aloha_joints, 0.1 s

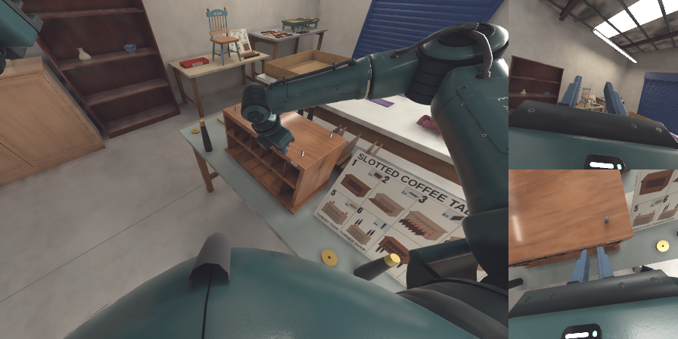R joints 105 25 -114 99 79 -92 134, 501 -176 294, 24 -45 -86, -88 -47 0, 16. L joints 72 68 -53 129 -11 -50 86, 521 260 667, 89 -9 46, -10 -100 0, 42. Torso joints 381. Base. Head -11 47. Camera 107 -14 648, 67 -13 -73, -18 -98 0
[1.252, 1.188, -0.917, 2.245, -0.197, -0.866, 1.494, 0.38, 1.841, 0.434, -1.986, 1.725, 1.383, -1.610, 2.341, 0.15, 0.381, 0.000, 0.000, 0.000, -0.185, 0.824]

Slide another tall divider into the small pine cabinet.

[1.255, 1.186, -0.917, 2.244, -0.194, -0.867, 1.491, 0.38, 1.904, 0.562, -1.993, 1.751, 1.390, -1.609, 2.225, 0.15, 0.380, 0.000, 0.000, 0.000, -0.186, 0.824]
